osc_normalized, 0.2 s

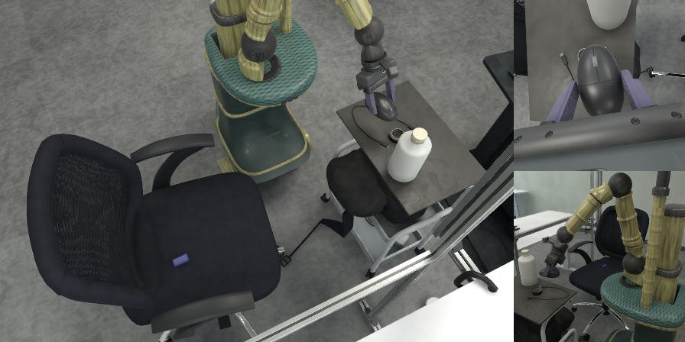R 419 229 836, 44 9 -89, 22 -98 1, 62. Camera 976 -348 1813, -46 14 -88, 41 91 -7

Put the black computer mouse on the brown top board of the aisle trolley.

[-0.073, 0.297, -0.044, -0.006, 0.001, 0.189, 0.05]
